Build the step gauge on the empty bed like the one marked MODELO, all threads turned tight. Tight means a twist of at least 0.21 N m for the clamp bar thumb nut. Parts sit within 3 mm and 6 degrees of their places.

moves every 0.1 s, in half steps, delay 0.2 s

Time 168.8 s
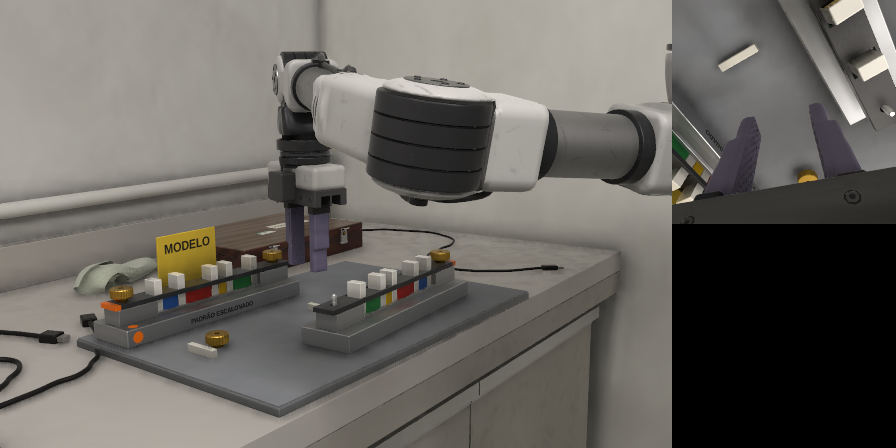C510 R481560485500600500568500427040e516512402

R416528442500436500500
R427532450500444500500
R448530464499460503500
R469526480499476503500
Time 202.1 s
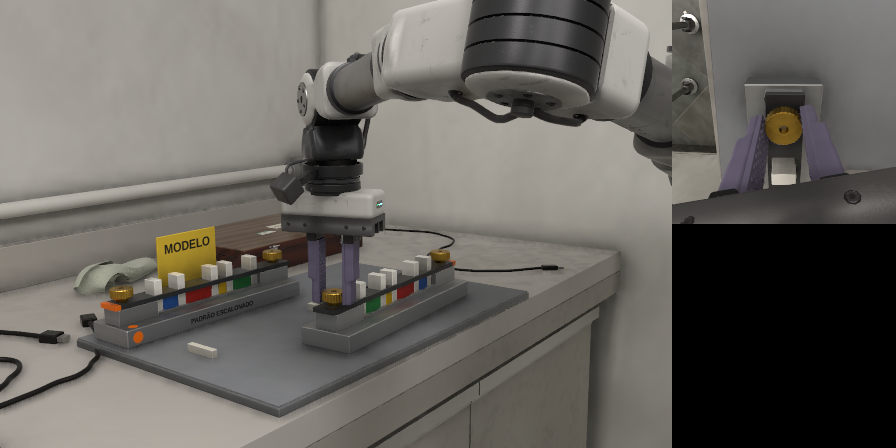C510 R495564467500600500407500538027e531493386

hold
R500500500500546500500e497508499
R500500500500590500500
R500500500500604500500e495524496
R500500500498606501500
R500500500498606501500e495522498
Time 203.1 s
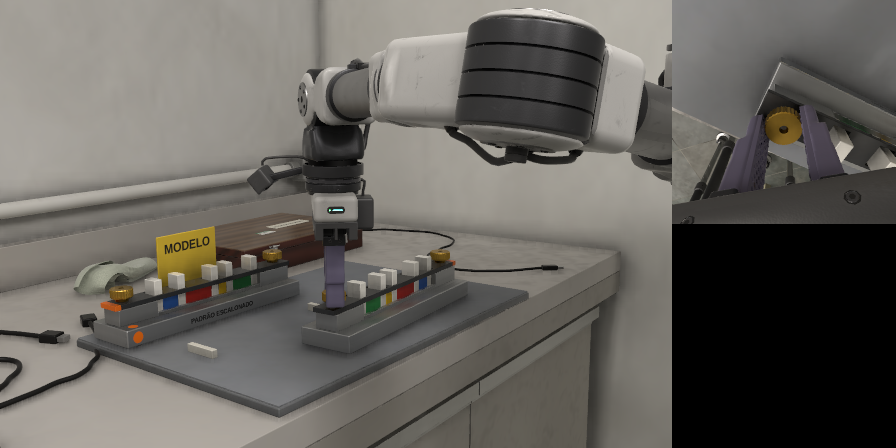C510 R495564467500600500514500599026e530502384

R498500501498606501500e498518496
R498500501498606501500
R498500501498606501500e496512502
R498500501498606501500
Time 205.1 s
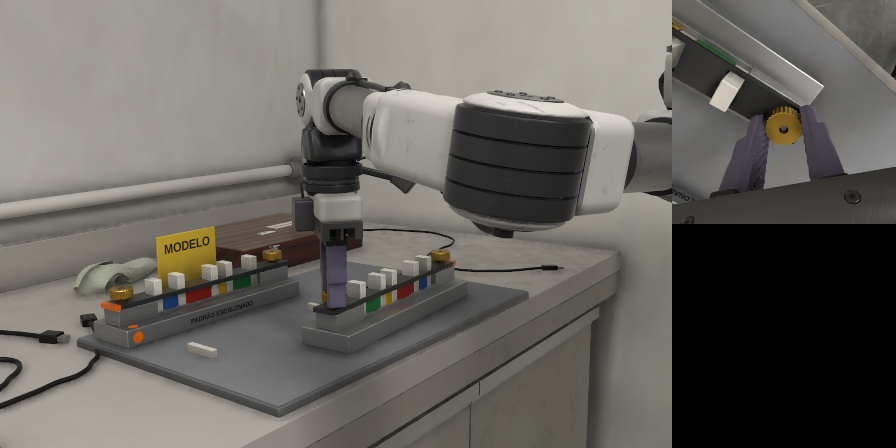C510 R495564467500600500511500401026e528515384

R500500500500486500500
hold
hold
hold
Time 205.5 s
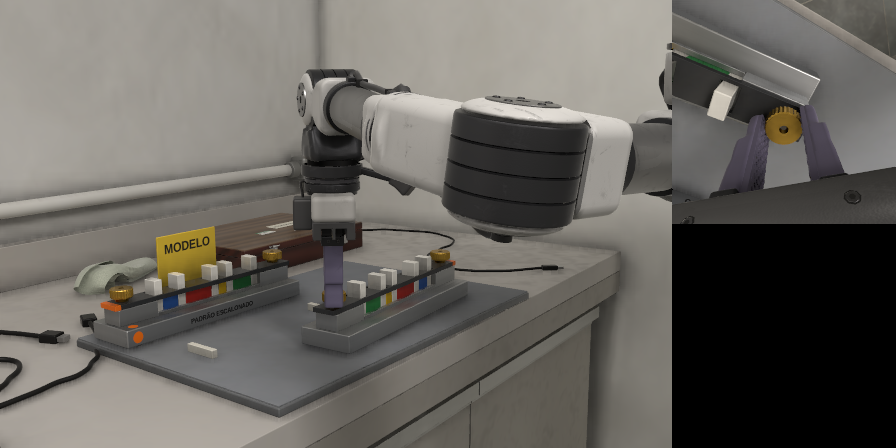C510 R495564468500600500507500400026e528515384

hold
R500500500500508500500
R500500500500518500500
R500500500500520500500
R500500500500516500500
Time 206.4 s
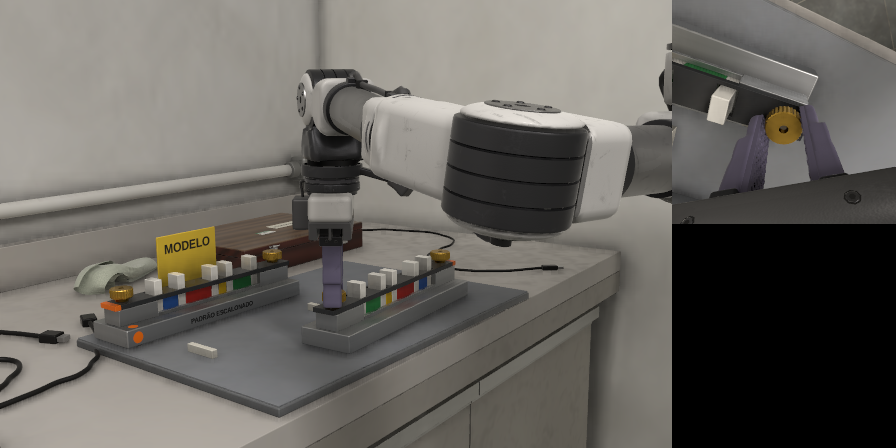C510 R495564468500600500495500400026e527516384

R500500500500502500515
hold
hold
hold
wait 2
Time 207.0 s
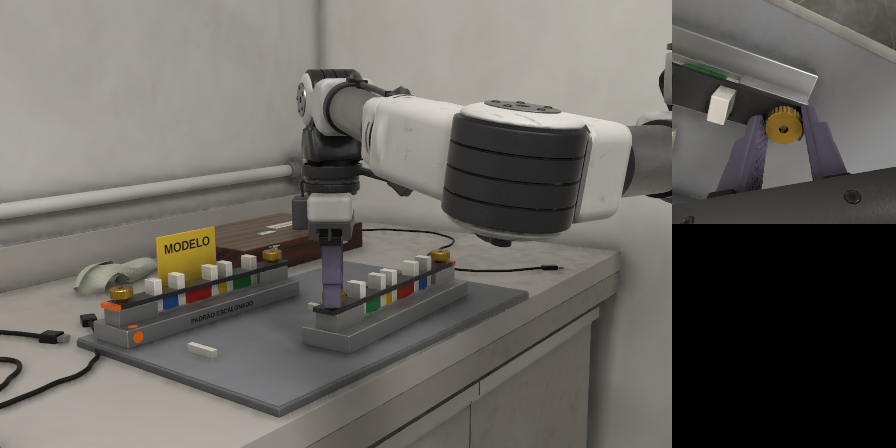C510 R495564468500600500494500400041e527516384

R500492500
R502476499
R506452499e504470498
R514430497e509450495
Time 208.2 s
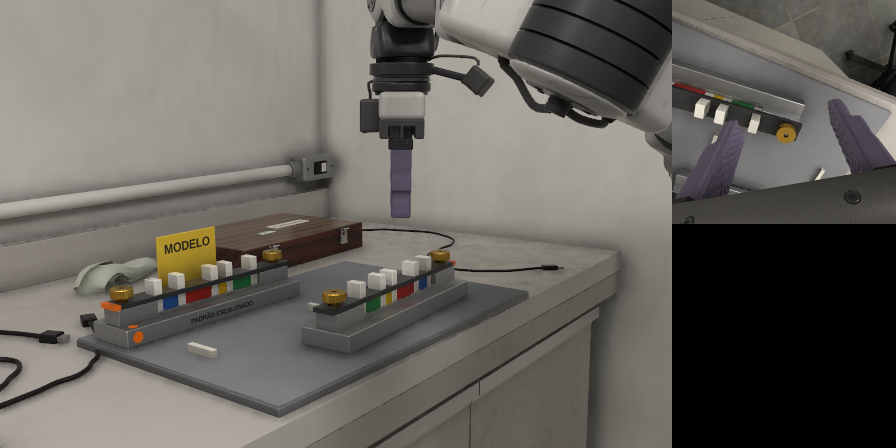C510 R515535463500600500494500400081e540493377

hold
hold
hold
hold
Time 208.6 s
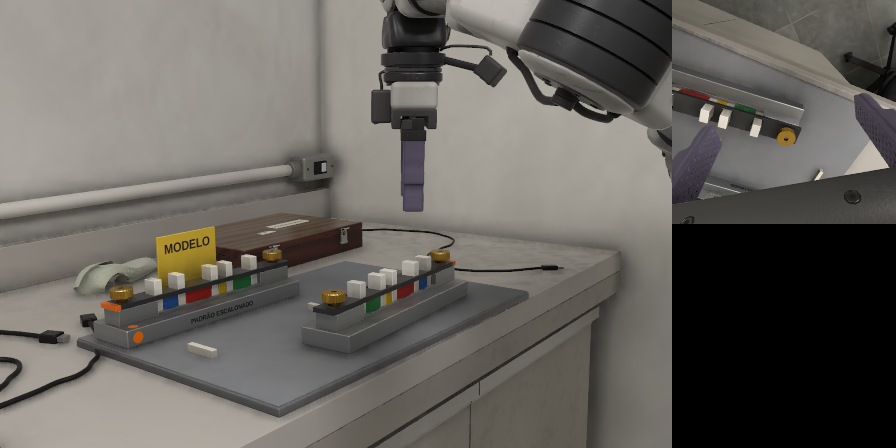C510 R517534462500600500494500400110e540493377

hold
hold
hold
hold
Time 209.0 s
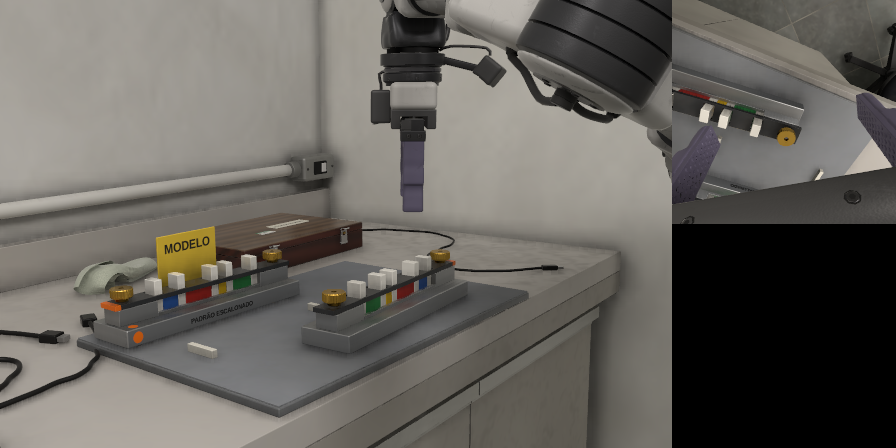C510 R517534462500600500494500400110e540493377

hold
hold
hold
hold
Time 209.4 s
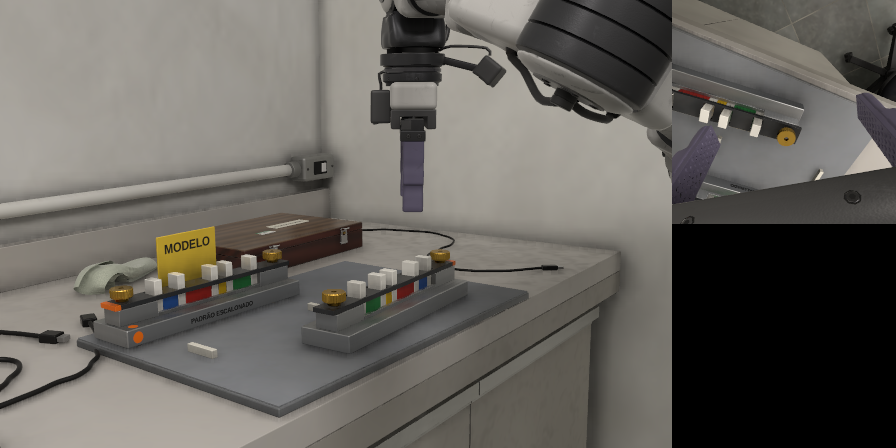C510 R517534462500600500494500400110e540493377

done
